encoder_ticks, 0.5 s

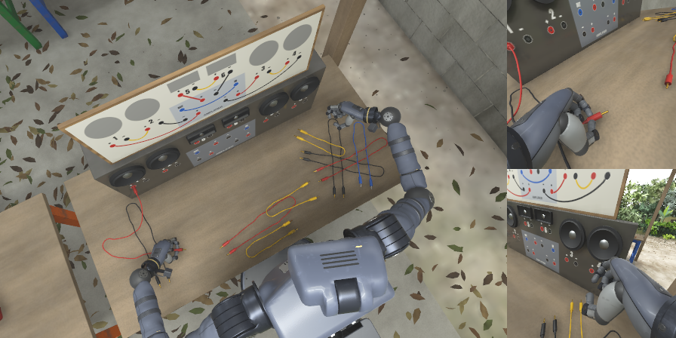R joints 0 50 14 89 101 -62 -25, 509 -405 204, 14 57 -81, 93 21 31, 11, tips 17 29 106, 18 65 108, 6 43 74, -10 40 66, -22 40 59. L joints -18 54 -3 88 99 -50 -42, 367 376 -3, -18 -36 -92, -90 44 0, 0, tips 18 -36 106, 19 -56 108, 6 -44 68, -10 -40 61, -21 -40 54. Torso joints 805. Base. Camera 171 118 1355, 25 -13 -96, -47 -88 0
2047,2621,2211,3063,3194,1343,1760,11,17,29,106,18,65,108,6,43,74,-10,40,66,-22,40,59,1843,2658,2018,3054,3176,1476,1570,0,18,-36,106,19,-56,108,6,-44,68,-10,-40,61,-21,-40,54,805,0,0,2048

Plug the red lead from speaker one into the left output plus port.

2047,2621,2211,3063,3194,1343,1760,11,17,29,107,17,66,108,6,43,74,-10,40,66,-21,39,60,1827,2671,2026,3081,3166,1492,1611,0,21,-59,90,24,-33,90,6,-45,63,-10,-41,57,-22,-42,51,805,0,0,2048
